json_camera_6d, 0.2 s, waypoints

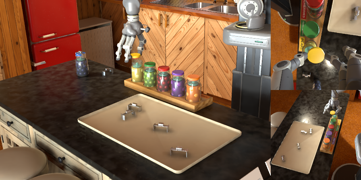R -3 -193 2094, 4 93 38, -67 31 -68, 52, tips 0 -39 176, 30 95 176, 0 37 178, -30 94 176. Base. Camera 816, -5 -92 -38
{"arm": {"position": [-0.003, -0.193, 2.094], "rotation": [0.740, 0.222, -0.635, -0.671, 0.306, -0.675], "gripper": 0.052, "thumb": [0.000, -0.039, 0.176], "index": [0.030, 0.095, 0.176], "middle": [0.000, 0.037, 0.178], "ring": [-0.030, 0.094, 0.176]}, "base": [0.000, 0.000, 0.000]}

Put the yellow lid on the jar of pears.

{"arm": {"position": [0.006, -0.199, 2.122], "rotation": [0.740, 0.220, -0.636, -0.671, 0.311, -0.673], "gripper": 0.038, "thumb": [0.000, -0.025, 0.173], "index": [0.030, 0.095, 0.176], "middle": [0.000, 0.015, 0.172], "ring": [-0.030, 0.095, 0.176]}, "base": [0.000, 0.000, 0.000]}
